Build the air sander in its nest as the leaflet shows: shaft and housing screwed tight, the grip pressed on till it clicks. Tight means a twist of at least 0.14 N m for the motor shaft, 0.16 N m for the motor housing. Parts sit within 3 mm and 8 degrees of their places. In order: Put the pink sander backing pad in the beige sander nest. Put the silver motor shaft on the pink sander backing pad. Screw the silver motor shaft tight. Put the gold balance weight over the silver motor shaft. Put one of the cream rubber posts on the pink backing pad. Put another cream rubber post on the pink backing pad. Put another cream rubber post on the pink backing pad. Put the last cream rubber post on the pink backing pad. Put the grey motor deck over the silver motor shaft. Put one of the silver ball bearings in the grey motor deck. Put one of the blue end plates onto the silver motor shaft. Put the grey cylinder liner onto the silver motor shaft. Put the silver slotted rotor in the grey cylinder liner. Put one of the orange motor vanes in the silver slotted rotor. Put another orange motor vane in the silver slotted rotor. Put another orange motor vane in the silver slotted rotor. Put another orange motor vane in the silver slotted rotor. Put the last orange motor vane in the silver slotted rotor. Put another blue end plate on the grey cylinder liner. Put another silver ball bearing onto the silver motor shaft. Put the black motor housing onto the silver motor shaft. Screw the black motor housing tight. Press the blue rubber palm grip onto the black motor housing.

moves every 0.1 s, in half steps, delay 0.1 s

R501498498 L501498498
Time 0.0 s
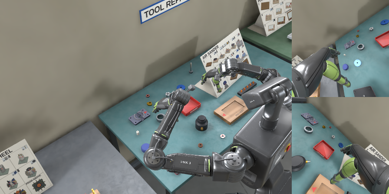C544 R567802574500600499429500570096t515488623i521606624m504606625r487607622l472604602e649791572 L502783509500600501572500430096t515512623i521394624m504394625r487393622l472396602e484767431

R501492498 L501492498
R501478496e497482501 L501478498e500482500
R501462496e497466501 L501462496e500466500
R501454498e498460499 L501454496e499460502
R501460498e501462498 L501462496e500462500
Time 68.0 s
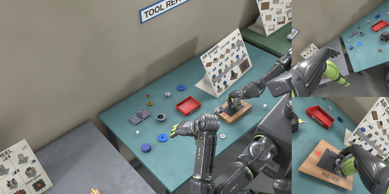C544 R603841568501600500453501588022t515528624i524566625m507564625r490540566l479539559e675763579 L520755446500600500572500430096t515512623i521394624m504394625r487393622l472396602e526756371

R500498500500602500500r500500497l501500497
R500498500502606501500r500500497l501501498
R501498498502608501500r500500497l501501498e410514496
R501498498500608500500m500493497r500500497l500500498e410484491
R501498498500608500500i498492498r500500497l500500498e417460490
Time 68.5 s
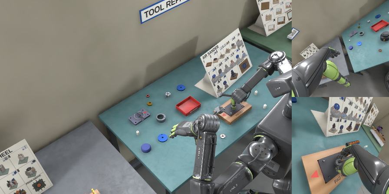C544 R603841568500600500544500590019t514530624i524565625m506563625r490540561l479540555e651766579 L519755446500600500572500430096t515512623i521394624m504394625r487393622l472396602e526755370

R502498501500608500500e434456489
R502496501500608500500r500501497l500501498e458476492 Le497504503
R502498501500608500500
R504498501499608502500
R504498501499606502500r499501499l500501499
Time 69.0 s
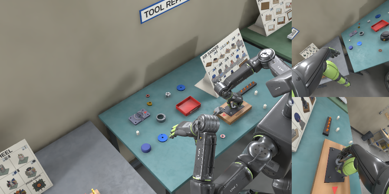C544 R602841568501600500599499510019t514529624i524565625m506563625r491541557l479541552e643763578 L519755445500600500572500430096t515512623i521394624m504394625r487393622l472396602e526756370

R504498501500606500500
R504498499500606500500e536510506
R504498499501606503500m500494498r500502499
R504498499501608503500
R506500500499608502500
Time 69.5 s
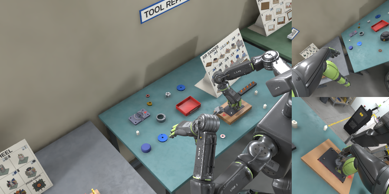C544 R602841568501600500570500429019t514529624i524565625m506562625r490542556l478542551e650766579 L519755446500600500572500430096t515512623i521394624m504394625r487393622l472396602e526755370

R506500500499608502500
R505500498500606500500
R505500498502606501500
R505500498501608503500
R506500496501608503500
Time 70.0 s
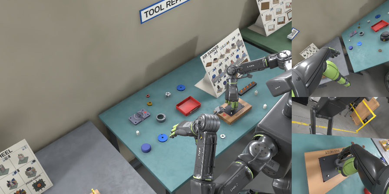C544 R602841569502600500467501405019t513529624i523565625m506563625r490543556l478542551e677767579 L519755446500600500572500430096t515512623i521394624m504394625r487393622l472396602e526755370

R506500496501602503500t505517496
R506500496501588503500
R506500496502580501500
R504500495502566501500
R502500494501548503500
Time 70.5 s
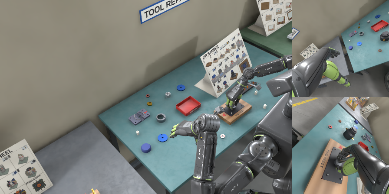C544 R603841569502600500407501463019t513530624i524565625m506563625r490543556l478542551e693764574 L520755446500600500572500430096t515512623i521394624m504394625r487393622l472396602e526755370

R502500494501536503500
R502500494502528501500e515510493
R502500494502516501500
hold
hold
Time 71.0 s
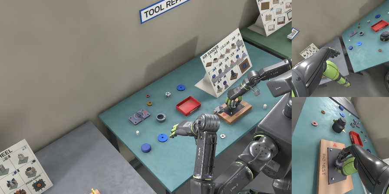C544 R603841569501600499401501489019t513530624i523565625m506563625r490543556l478542551e696765573 L520755446500600500571500430096t515512623i521394624m504394625r487393622l472396602e526756370

Rt505515496
Rt503507498i499496499m500497499e506514496
R502498494500500500500t500499500i500501500m500501500e506524494
Rt500498500i500503500m500503500e504520495
R502498494502494501500t500496500i500504500m500504500
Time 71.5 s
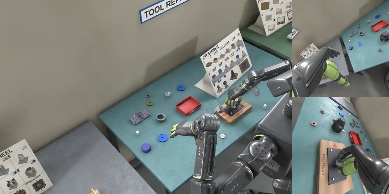C544 R603841569501600499400501490022t513528624i523566625m506564625r490543556l478542551e698769572 L520755446500600500572500430096t515512623i521394624m504394625r487393622l472396602e526756370

R501496496502474501500t501493500i500507500m500508500r500498502l500499502
R501498498502450501500i500504500m501508500r500499504l501497503
R500498500500432500500t501497500m501505500r500497504l500498505
R500498500498422499500m500501500r500499506l500499503
R500498500500412500500t501500500m500499500r500500504l500500502
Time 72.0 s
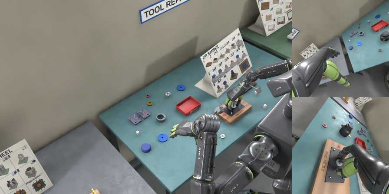C544 R603841568501600500412501452036t514521624i523572625m506573625r490541560l478539555e692771574 L520755445500600500572500430096t515512623i521394624m504394625r487393622l472396602e526756370

R501498498500402500500r500500504l501500502
R499498497498396499500
R499498497498392499500r500500502l500500502
R501498498500392500500l500500502
R503498499502392501500r500500501
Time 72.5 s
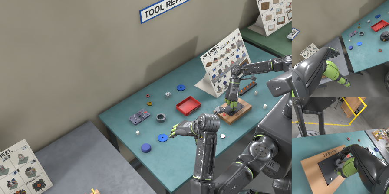C544 R602841568500600499487499401036t515521624i523572625m506572625r490540565l479539558e670775579 L519755446500600500572500430096t515512623i521394624m504394625r487393622l472396602e526756370

R502498501503392499500
R502498501501392498500
R502498501501392498500e427480497
R500500500503392499500e429452498
R500498500504392499500e437436497
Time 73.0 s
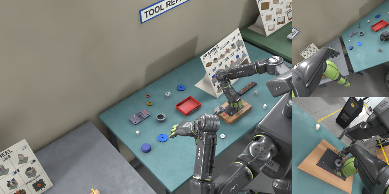C544 R602841568500600499577499436036t515521624i523572625m506572625r490540566l479539559e649771579 L519755446500600500572500430096t515512623i521394624m504394625r487393622l472396602e526756370

R504498501503392499500e449442495
R504498501501392498500
R502498501500392500500
R502498501500394500500
R502498501500394500500
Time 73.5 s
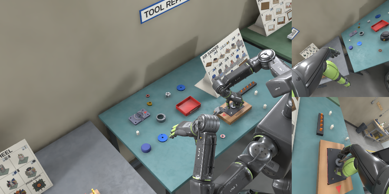C544 R602841568500600500595500532036t515521624i523572625m506572625r490540566l479539559e643761578 L519755445500600500572500430096t515512623i521394624m504394625r487393622l472396602e526756370

R502498501500394500500
R503498499500394500500
R504498499501394498500
R502498501500394500500e569486510
R502500501500394500500e595508508
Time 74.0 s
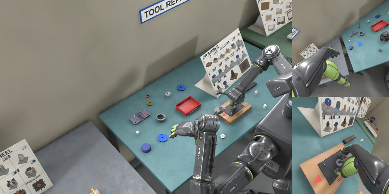C544 R602841568501600500524500597036t515521624i523572625m506572625r490540566l479539559e654755580 L519755445500600500571500430096t515512623i521394624m504394625r487393622l472396602e526756370

R504500499500394500500e624522504
R504500499500402500500e627530494
R504496501500422500500e608524488
R503498503500448500500e574518484
R501498503499476502500
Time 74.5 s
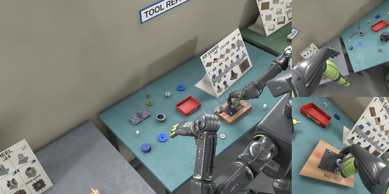C544 R603841568502600500446501584036t515521624i523572625m506572625r490540566l479539559e678760579 L520755446500600500571500430096t515512623i521394624m504394625r487393622l472396602e526756370

R499498502
hold
hold
hold
Rt500505500i500496500m500495500
hold
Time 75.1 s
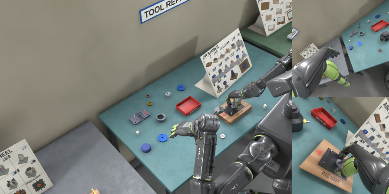C544 R602841568501600500437501578036t515521624i523572625m506572625r490540566l479539559e682761578 L519755446500600500572500430096t515512623i521394624m504394625r487393622l472396602e526756370

Rt500505500i500496500m500495500
Rt500504500i500496500m500495500
Rt500504500i500496500m500495500
R503498499500504500500t500499500i500496500m500495500
R503500499500524500500i500496500m500501500
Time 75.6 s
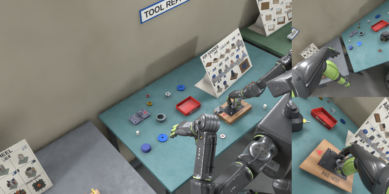C544 R602841568501600500438501578023t515527625i524565625m506565626r490540566l479539559e682762578 L519755446500600500572500430096t515512623i521394624m504394625r487393622l472396602e526756370

R503502499500550500500t500504499i500499500m500498499
R503500499500578500500t501511498i499497499m500495498r500500499l500500499
R501498498502598501500t501517496i499494498m500491497r500500497l501500497
R501498498502606501500t502518495i499492497m499491496
R501498498500606500500i499491497m499491496r500500497l501501497e410520498
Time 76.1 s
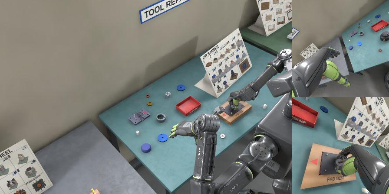C544 R602842568500600500497500600020t514529624i524564625m507564625r490540564l479539557e662768580 L519755446500600500572500430096t515512623i521394624m504394625r487393622l472396602e526756370

R501498498500606500500r500500497l501500498e411494494
R501496498500606500500m500491497l500500498e412468490
R503496499500608500500r500500497l500500498e423448490
R503496499500608500500e450468491
R503496499500608500500r500501497l500501498
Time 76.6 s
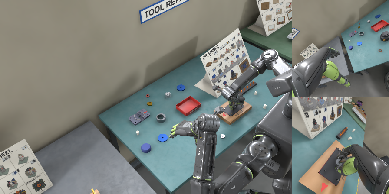C544 R602842568500600500583500556019t515529624i524564625m506564625r490540560l479540554e643761578 L519755446500600500572500430096t515512623i521394624m504394625r487393622l472396602e526756370

R503498499500608500500e496516499
R504500499500606500500
R504498499499606502500r499501498l500501499
R504498499499606502500
R504498499500606500500
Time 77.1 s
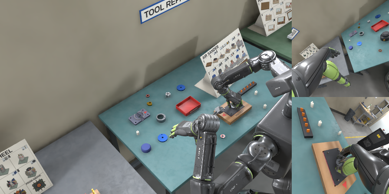C544 R602842568501600500591499459019t515529624i524564625m506563625r490541557l478541552e647766579 L519755446500600500572500430096t515512623i521394624m504394625r487393622l472396602e526756370

R504498499500606500500t502517495r500502499
R503498499501606503500
R504498499501606503500
R504498499501606503500
R504498499500606500500
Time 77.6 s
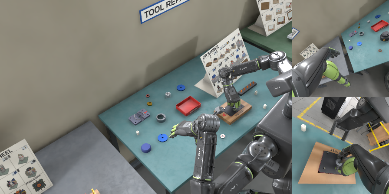C544 R602842568501600500515500401019t515529624i524563625m506563625r490543556l478541551e665769580 L519755446500600500572500430096t515512623i521394624m504394625r487393622l472396602e526756370

R503498497500606500500
R503500497501606503500
R504500499503606503500
R505498498502594501500
R503498499502582501500
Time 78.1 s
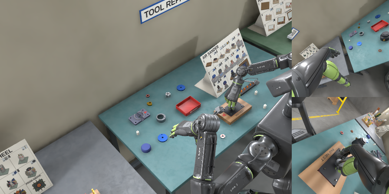C544 R602842568501600500432501427019t514529624i524563625m506563625r490543556l478541551e685767577 L520755446500600500572500430096t515512623i521394624m504394625r487393622l472396602e526756370

R503500499502574501500e543482486
R503498497504568501500
R501498496501554503500
R501498498501530503500
hold
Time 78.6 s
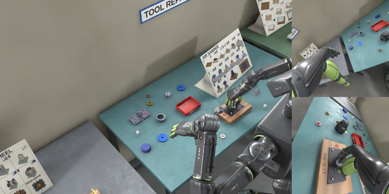C544 R602842568501600500401501484019t514529624i524563625m506563625r490543556l478541551e695764573 L519755446500600500572500430096t515512623i521394624m504394625r487393622l472396602e526756370

hold
hold
hold
Rt502512497i499495499m500495498e501508498
Rt500503500i500499500m500499500e506518496
Rt500498500i500502500m500502500
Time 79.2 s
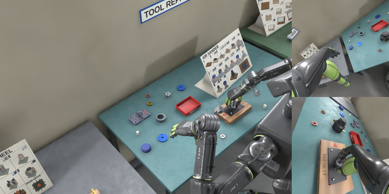C544 R602842568500600500401500488020t515528624i524564625m506564625r490543556l478541551e696766573 L520755446500600500572500430096t515512623i521394624m504394625r487393622l472396602e526756370

R503496497500496500500t500497500i500503500m500503500
R503498499500476500500t500494500i500507500m500507500r500499501l500500501
R503498499499452497500t501494500i500507500m500508500r500498504
R500498500499434497500i500504500r500499503l500498505
R500498500500426500500t500499500m500502500r500498506l500499503e464522513
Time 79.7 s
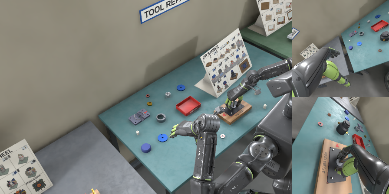C544 R603841568502600500406502465035t515522625i524571625m506572625r490542558l478541552e693767574 L520755446500600500572500430096t515512623i521394624m504394625r487393622l472396602e526756370

R501498498499416502500i499500500r500500504l501497504
R501498498497404501500m500499500r500500504l501499503
R501498498498396499500r500500502l501499503
R501498498500394500500r500500502
R500496500500392500500r500500502l500500501
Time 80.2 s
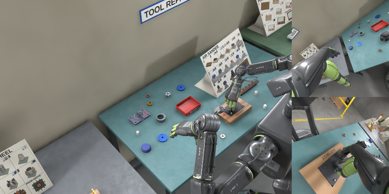C544 R603842568501600499465500406035t515521625i523572625m506572625r490541564l479539558e675773578 L520755446500600500572500430096t515512623i521394624m504394625r487393622l472396602e526756370

R500498500501392498500r500500502l500501501
R500500500503392499500r500499501e408490503
R502498501503392499500
R504496501503392499500
R502498501503392499500e441486494
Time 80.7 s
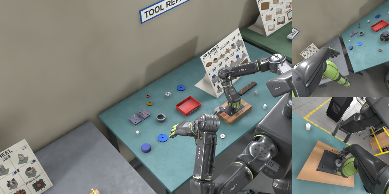C544 R602841568500600499561499421035t515521625i523572625m506572625r490540566l479539559e653772579 L519755445500600500572500430096t515512623i521394624m504394625r487393622l472396602e526756370

R502500501503392499500e443460494
R502500501503392499500e447442494
R501498503501394498500e458446493
R502498501500394500500
R504498501500394500500
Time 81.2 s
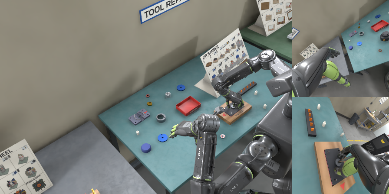C544 R602842568501600500600499509035t515521625i523572625m506572625r490540566l479539559e642761578 L519756445500600500572500430096t515512623i521394624m504394625r487393622l472396602e526756370

R502496501500394500500
R502498501501394498500
R503498499500394500500
R502498501500394500500
R502500501500394500500e570490512
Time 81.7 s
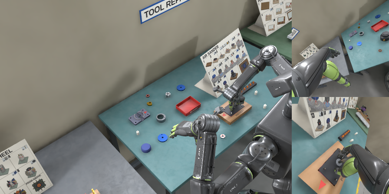C544 R602841568501600499545500589035t515521625i523572625m506572625r490540566l479539559e648755579 L519755445500600500571500430096t515512623i521394624m504394625r487393622l472396602e526756370

R503500499500394500500e592512509
R504498499500394500500e623526506
R506498502500402500500e631532496
R503498503499420502500e610528488
R503500503499444502500
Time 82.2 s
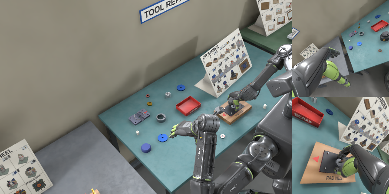C544 R602841568502600500453501588035t515521625i523572625m506572625r490540566l479539559e677760579 L520755446500600500571500430096t515512623i521394624m504394625r487393622l472396602e526756370

R501498503501472503500
hold
hold
hold
hold
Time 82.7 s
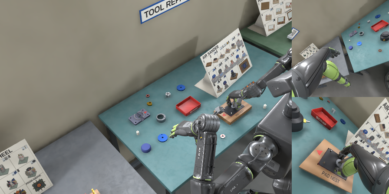C544 R602841568500600500437500578035t515521625i523572625m506572625r490540566l479539559e681760578 L519755445500600500572500430096t515512623i521394624m504394625r487393622l472396602e526756370

R503498499500502500500t500505500i500498500m500496500
R503498499t500506500i500496500m500495500
Rt500506500m500495500
Rt500505500i500496500m500495500
Rt500501500i500496501m500495500
R502498501500504500500m500495500
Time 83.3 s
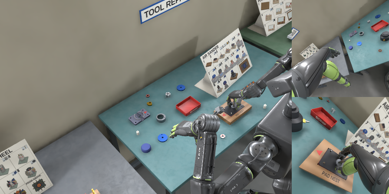C544 R602841568501600500438500579025t515527625i523568625m506567625r490540566l479539559e681760578 L519755446500600500572500430096t515512623i521394624m504394625r487393622l472396602e526756370

R502500501500522500500i500495500m500500499
R503502499500546500500i500493499
R503502499500572500500t501506499i500497499m500496499
R501500498500588500500t501513497i499495498m500493498r500500498l500500498
R501500496500596500500t502518495i498493498m500491498r500500497
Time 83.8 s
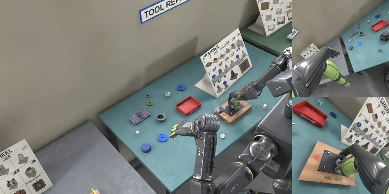C544 R602842568500600500475500597022t514527625i524564626m506564625r490540566l479539559e667764580 L519755445500600500572500430096t515512623i521394624m504394625r487393622l472396602e526756370

R503498497500598500500t503520494i498491497m500491497r500500497l501500497
R503498497500598500500t503518494r500500497e424516494
R501500498500598500500i499490497r500500497l501501498e420480493
R501498498500596500500t502517495r500500497l500500498e424452492
R503498499500596500500e444466491 Le500500500
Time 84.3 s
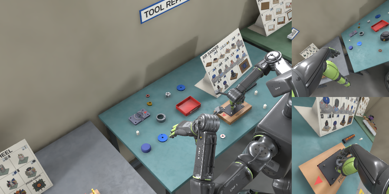C544 R602842568501600500561500579020t515529624i524564626m507564626r490540561l479540555e646763579 L519755446500600500572500430096t515512623i521394624m504394625r487393622l472396602e526756370

R503498499500598500500m499490496r500500497l500500498e464480494
R503498499499598502500
R503498499499598502500r500501498l500501498e498512499
R503498499499598502500
R503500499499598502500
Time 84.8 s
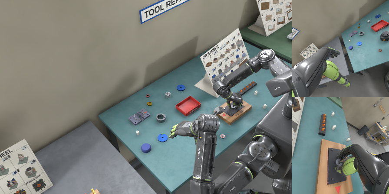C544 R602842568501600500600499499019t516529624i525563626m506563625r490540558l479540552e643763578 L519755446500600500572500430096t515512623i521394624m504394625r487393622l472396602e526756370

R503500499500596500500r499501499l500501499
R504500499500596500500e538508507
R504498499501594503500
R504498499501578503500t501518495m500492497r500501499
R503498499500558500500
